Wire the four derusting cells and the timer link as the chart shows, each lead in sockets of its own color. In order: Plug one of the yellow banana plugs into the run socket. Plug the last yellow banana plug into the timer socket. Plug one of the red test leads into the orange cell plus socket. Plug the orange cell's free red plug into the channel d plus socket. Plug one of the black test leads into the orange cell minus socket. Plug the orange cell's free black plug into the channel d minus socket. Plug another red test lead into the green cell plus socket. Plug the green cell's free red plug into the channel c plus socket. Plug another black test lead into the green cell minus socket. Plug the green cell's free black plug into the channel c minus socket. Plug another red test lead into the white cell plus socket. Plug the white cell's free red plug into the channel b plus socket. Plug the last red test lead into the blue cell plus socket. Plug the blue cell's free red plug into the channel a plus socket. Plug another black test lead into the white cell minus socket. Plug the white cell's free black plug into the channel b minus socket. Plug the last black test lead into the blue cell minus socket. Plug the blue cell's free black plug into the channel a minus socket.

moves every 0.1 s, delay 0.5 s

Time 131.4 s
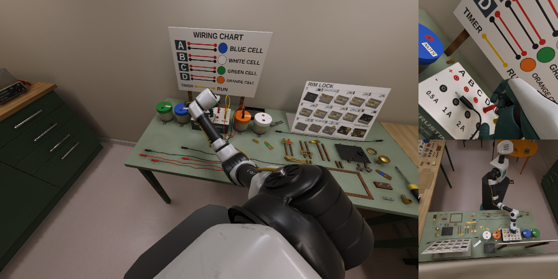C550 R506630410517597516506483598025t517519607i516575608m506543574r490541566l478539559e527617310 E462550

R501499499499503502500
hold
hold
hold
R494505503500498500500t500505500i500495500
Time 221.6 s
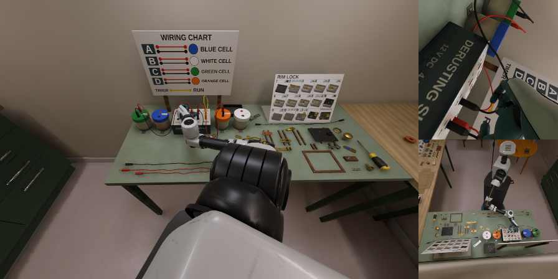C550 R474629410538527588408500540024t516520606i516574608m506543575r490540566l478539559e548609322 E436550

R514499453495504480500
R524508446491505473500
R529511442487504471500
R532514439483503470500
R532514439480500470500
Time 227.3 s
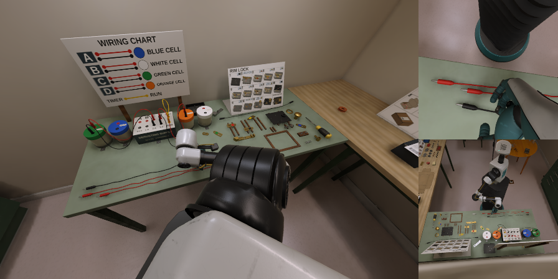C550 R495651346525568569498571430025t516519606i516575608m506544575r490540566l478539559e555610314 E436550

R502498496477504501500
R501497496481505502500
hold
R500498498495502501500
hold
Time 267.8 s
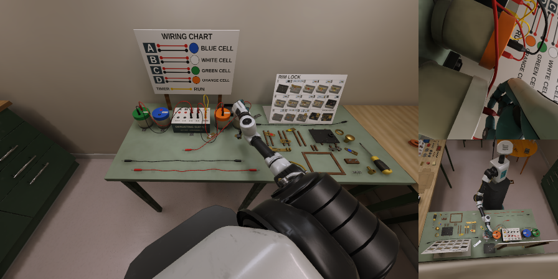C550 R553631423555522581419488558005t513534605i518561608m506545564r490542557l478541552e572615296 E468550

R499498499500500499500m500500501r500500502
R500498499r500500502l501500501
hold
hold
Rl500500501
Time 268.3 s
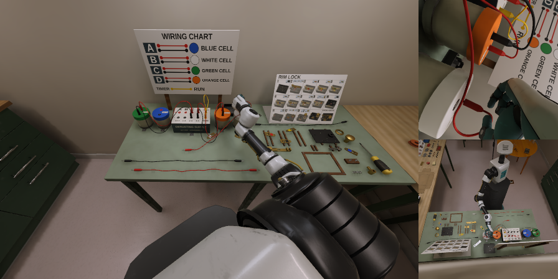C550 R552625423556528578419499558005t517532606i518562608m506543573r490541564l478540557e570615297 E468550

Rt500505500i500495500
hold
Ri500495500
Rt501502500i501495500
Ri501495500
Rt501499500i501495499
Rt500496500i500495499
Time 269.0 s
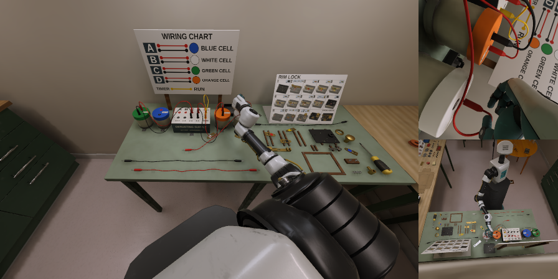C550 R552625423556527578419500558005t517533606i518561608m506543574r490541566l479539560e570615297 E468550

Ri500495499
Ri501495499
Rt501504499i501497498
Rt502516492i503488490m500500498r500500498l500500498
Rt504526483i505480481m500500497r500500497
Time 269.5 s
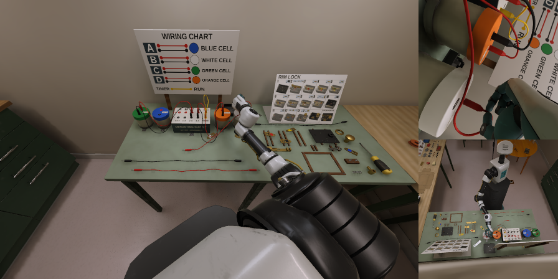C550 R552625423556527578419500558000t518537606i519554608m506543574r490541566l479539560e570615297 E468550

R499500499t504528479i506476477m500500497l501500497
R499506499t504526481i506477479m500500497r500500497
R499512498t505526481m500500497r500500497l501501498
R499519496t505526480i506477479m500500497l500500498
R500523496t505526479i506476477m500500497r500500497l500500498
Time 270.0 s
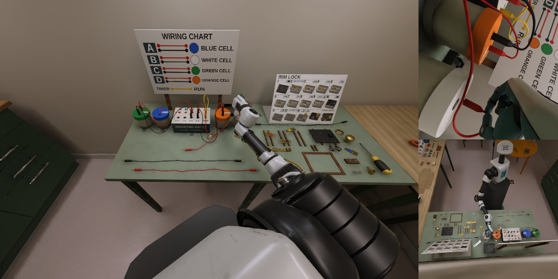C550 R552625423556527578419500558000t518536606i520550607m506543574r490541566l479539559e570615297 E468550

R501522497t505526479m500500497l500500498
R502517499m500500497r500500497l500501498
R502504501m500500497l500501498
R502497502r500501498l500501498
Rm500501498l500501498
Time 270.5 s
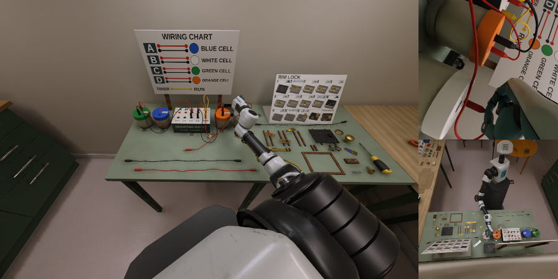C550 R552626423556526579418499558000t517540605i520548606m507543569r490540561l479540556e569616297 E468550

R500498500r499501499
Rm500501499r499501499
hold
Rr500501499
R500499499t505525481i506477479
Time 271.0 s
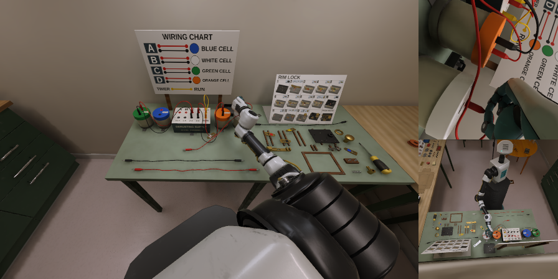C550 R552627423556527578418500558000t517541605i520549607m507544564r491541558l479541552e569616298 E468550

R499498499t502513491i502491491m500499503r500500502l500499501
R499497500t499491500i498514500m500499507r500499504l500499503
R499497500t499481501i497526501r500498508l501498505
R498496499t498476502i496528501m500500505l500499504
R497495496t500483502i498517501m499500506r500500504
R495494492t500494500i499505500r500500502l500500502
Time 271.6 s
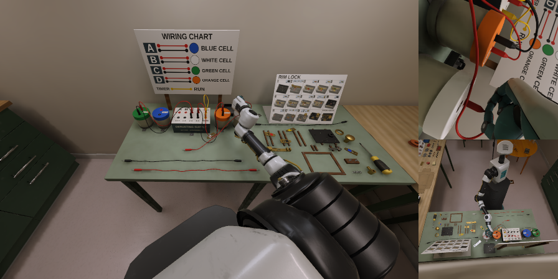C550 R552626423556527578419500558000t517541606i520549607m507545563r490542556l478542551e569616297 E468550

R492493487500500500500i500499500m500500503r500500502
R488490483i500498500
R484484479500500499500l500500502
R483482477500501502500
R486486475498503511500
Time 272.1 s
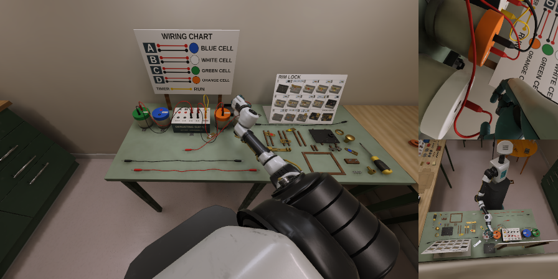C550 R552626422556527578419500558026t516519607i516576607m506544571r490540564l478540556e569616297 E468550

R491494473496505522500l501500501
R494502471493508530500
R496510468491510535500
R495515464489513538500
R495518461488514537500
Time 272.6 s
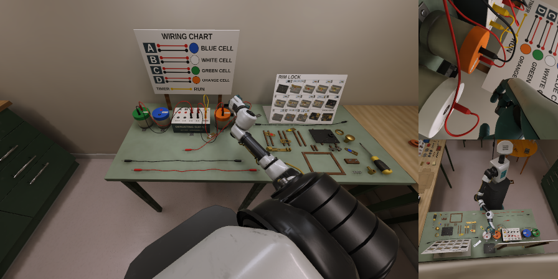C550 R546621415556527578419500558026t516519607i516575607m506544574r490540566l478540559e571617293 E468550

R494520458486515536500
R494521458485516535500
R494521457484518534500
R495521458484520533500
R495520459484521530500
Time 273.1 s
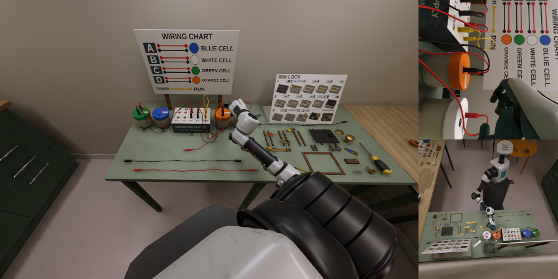C550 R543624400545560566435472570026t516519607i516575607m506544574r490540566l479539560e580614287 E468550

R495519461484521528500
R495516465485519524500
R496514470487517520500
R496511475489515516500
R497509481491512512500
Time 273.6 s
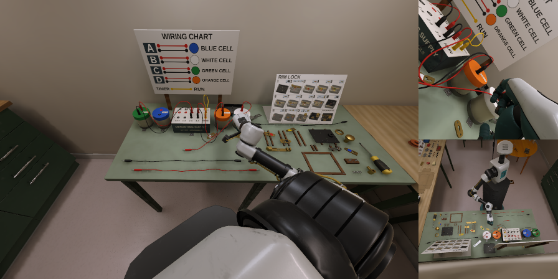C550 R539636379514591539477465591026t516519607i516575607m506544574r490540566l479539560e592608279 E468550

R497504489
R498501496498502502500
hold
hold
hold
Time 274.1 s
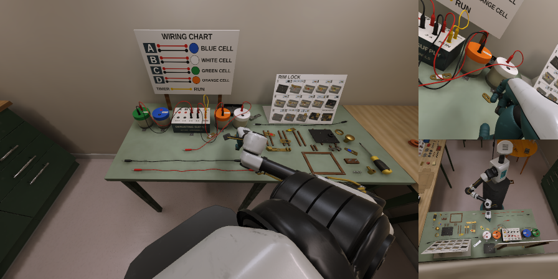C550 R537644362486597517517485597026t516519607i516575607m506544574r490540566l479539560e599602275 E468550

hold
R498500501
R497501501
hold
hold
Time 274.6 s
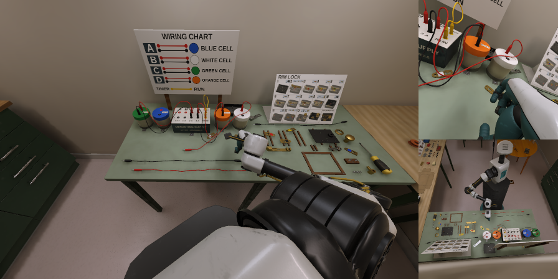C550 R536645359481597514523490597026t516519607i516575607m506544574r490540566l479539560e600600274 E468550

R498499501
hold
hold
B503503507
B508511522
B514520540
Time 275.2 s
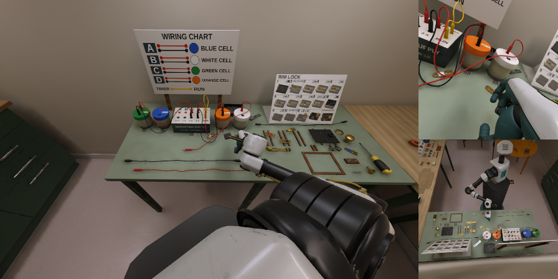C550 R536646360481597514523490597026t516519607i516575607m506544574r490540566l479539560e599602274 E468550

B519528554
B522532562
B522532561
B519527553
B513519538
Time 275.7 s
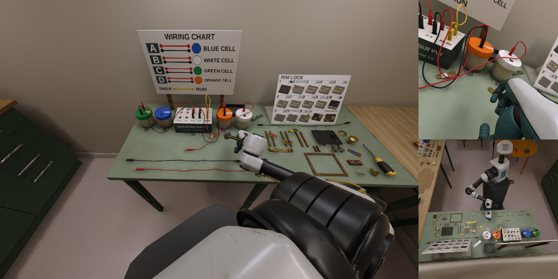C550 R535646360481597514523490597026t516519607i516575607m506544574r490540566l479539560e597603274 E468550

B506509519
R504499497500500501500
hold
hold
hold
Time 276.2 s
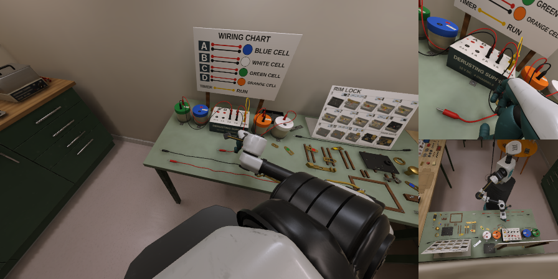C550 R537646359482597514523490597026t516519607i516575607m506544574r490540566l479539560e600603273 E468550

hold
hold
hold
hold
R497509502499500501500t500503500i500497500
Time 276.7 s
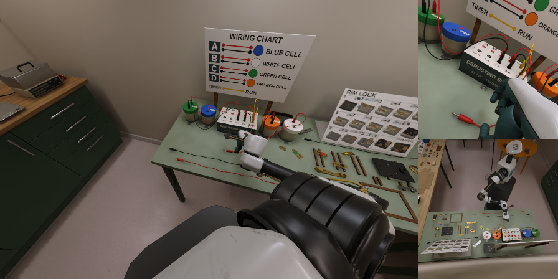C550 R536646360481597514523491597026t516519607i516575607m506544574r490540566l479539560e598602274 E468550

R493519503497500503500t501510500i500495500
R490527504496500504500
R490527504496500504500i501495500
R491528505496500504500t500500499i500495500
R492526505497500504500t500498500
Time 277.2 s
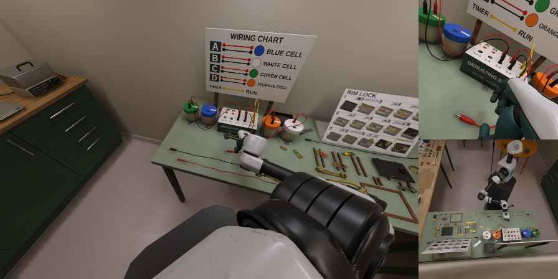C550 R536646360481597514523491597026t516519607i516575607m506544574r490540566l479539560e599602274 E468550

R494522503t500499500i500497500
R497517500499500501500t500498500i500499500
R499510499t500504499i501495499m500500499r500500499l500500499
R500505500t500502500i500499500m499500500r500500499l500499500
R499502500t500504499i500497499m500500499l500500499
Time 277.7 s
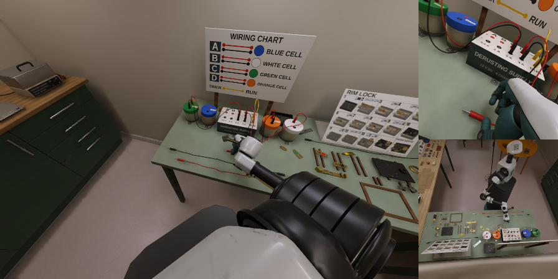C550 R533657361475597508523498597013t517528606i517568607m506544574r490540566l479539560e588615268 E468550

Rt500500501i499502501m500500501r500500501l500500501
Rr500500501
Rt500499501
Ri500501500
Rt500499500
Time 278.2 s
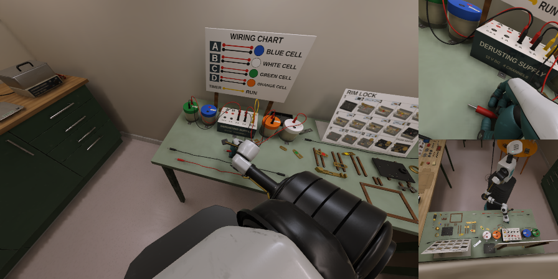C550 R531665362473596506523500597010t517529606i518563607m506543574r490540566l479539559e582620266 E468550

hold
hold
R500499499t501499500
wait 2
Rt500499500
Rt499500500
Rt499505500i500495500
hold
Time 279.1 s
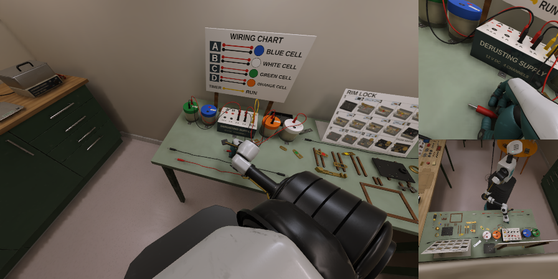C550 R531666362473596506523500597010t517529606i518565608m506543575r490540566l479539560e582620266 E468550

Ri501495500
Rt500502500i500495500
Ri500495500
Rt500498500i500495500
Ri500499500
Rt501505497i501495496m500500498r500500498l500500499
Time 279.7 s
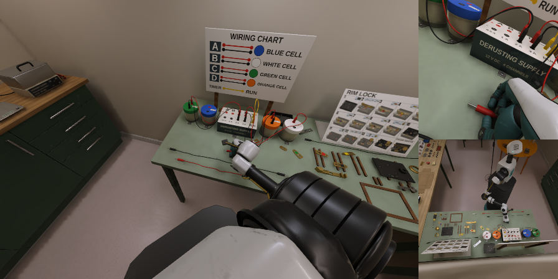C550 R532666362473596506523500597005t517532606i518561608m506543575r490540566l479539560e582620266 E468550

Rt501512494i502490493m500500497r500500497l500500497
Rt502517491i503486490m500500497l501500497
R498497500t502514493i503487492m500500497r500500497
R498493500t502515493i503485492m500500497r500500497l501501498
R499489500m500500497l501500498
